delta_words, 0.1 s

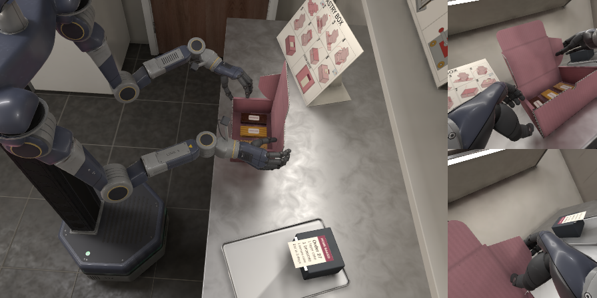R 201 980 666, 85 25 46, 51 -21 -83, 54, tips 15 12 125, 21 81 126, 4 81 126, -12 82 122, -28 84 110. L 80 1057 950, 35 83 -45, -85 47 21, 52, tips 15 -15 124, 21 -83 125, 4 -80 125, -12 -80 121, -28 -82 109. Base. Camera 1130, 2 83 56, 100 -2 0

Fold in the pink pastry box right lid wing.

R right 2 down 1 tipaway 0 close 1t500500500m500500500r500500500l500500500 L down 14 near 1 tipaway 1 tipleft 2 close 15t500500500i498514499m500501500l500501500 B500500500
